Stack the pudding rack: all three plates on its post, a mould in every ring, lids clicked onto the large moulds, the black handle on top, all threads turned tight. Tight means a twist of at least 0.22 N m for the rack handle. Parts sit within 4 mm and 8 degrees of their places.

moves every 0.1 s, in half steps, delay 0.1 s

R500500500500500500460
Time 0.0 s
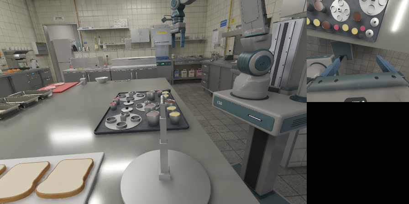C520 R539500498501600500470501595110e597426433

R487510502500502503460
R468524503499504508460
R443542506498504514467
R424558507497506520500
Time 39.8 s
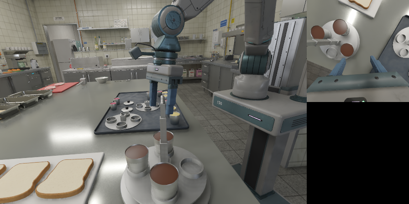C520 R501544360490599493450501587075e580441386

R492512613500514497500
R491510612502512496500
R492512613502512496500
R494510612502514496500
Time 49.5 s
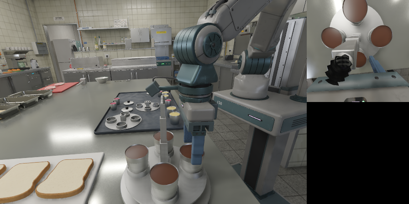C520 R518556325500600499502501600070e587454363

R494458578499490508500
R486484598497488510500
R473502604496486512500e500464552
R464508601496486512500e491472546
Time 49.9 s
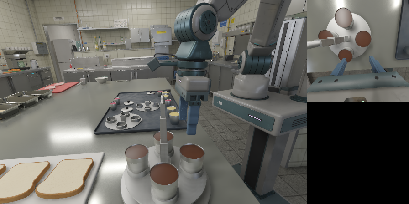C520 R516549342494600497494503600070e589444375

R454512598498486514500
R446512597498486514500
R445514595496484512500
R445514592496486512500
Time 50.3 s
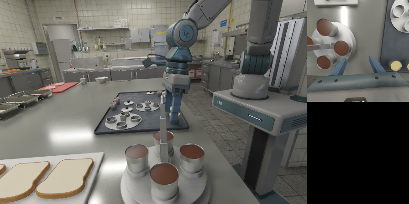C520 R506552363484599493483504598070e583440385

R444514594496486512500
R444512594496486512500
R444512594496486512500
R445514592496486512500e455504558
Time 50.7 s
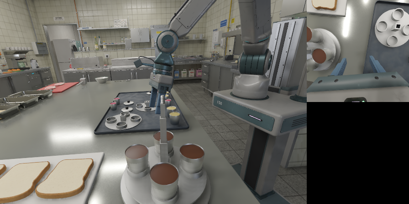C520 R495555382477597488472505596070e573439396

R445514592498486514500e455506561
R444514594498486514500e454508569
R445512595496486512500e453512575
R445512595495486513500e455516578
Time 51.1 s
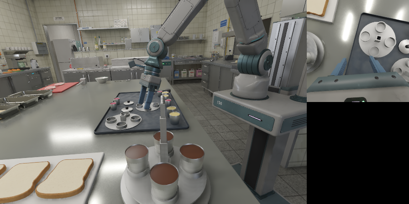C520 R483558402470594483462504592070e563441411

R445512592495486513500
R445514592496486512500
R445512592496486512500
R445512592496486512500
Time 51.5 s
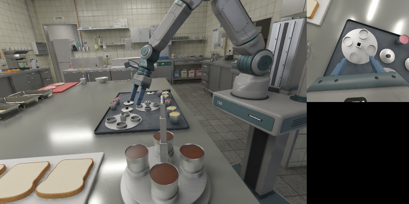C520 R472561421463590477452503588070e554446427

R449514590496484515500
R451520583495484513500
R462530564497490510500
R474536543499496506500
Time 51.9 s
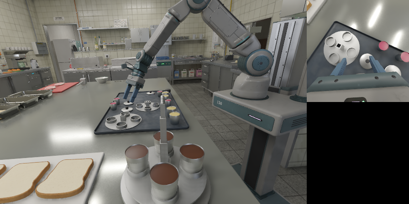C520 R463563437459586470443502582070e549453440

R488526518
hold
hold
hold
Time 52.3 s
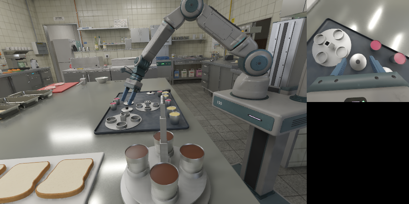C520 R459568443457585469442501581070e546458445

hold
hold
R500514500500500500462
R501528502499498498500
R501532502
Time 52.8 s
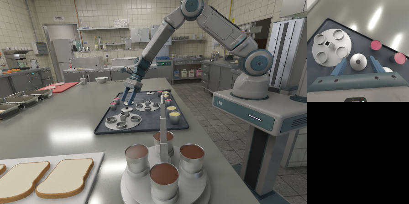C520 R459570443457585469442501581070e545459446

R500526500
R502520499e492512499
R500516500e493508497
R499508498
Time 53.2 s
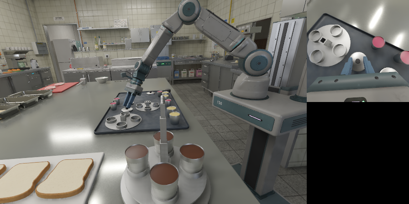C520 R459575443458585468441501581032e543462447

R500502500
hold
hold
R500500500500500500468
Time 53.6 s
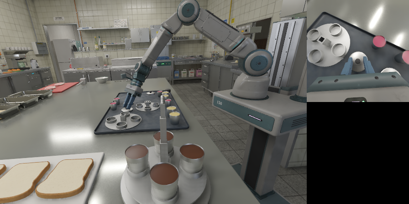C520 R459576443458585468441501581032e543462447

hold
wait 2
R500496500
R500474497
R503448490
